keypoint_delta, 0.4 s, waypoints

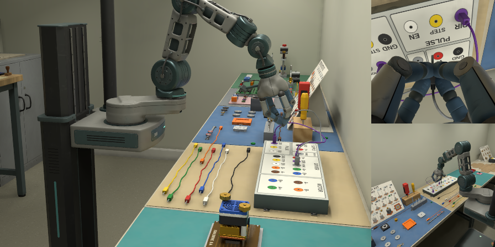R 328 376 1554, 33 94 2, 87 -32 37, 6, tips 0 -8 156, 9 0 157, 0 17 156, -18 0 156. Base. Camera 525, 0 24 97, 100 -1 0

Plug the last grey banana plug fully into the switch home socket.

R522531478548479471533480473t500518488i472500480m500474484r525500484 B500500500
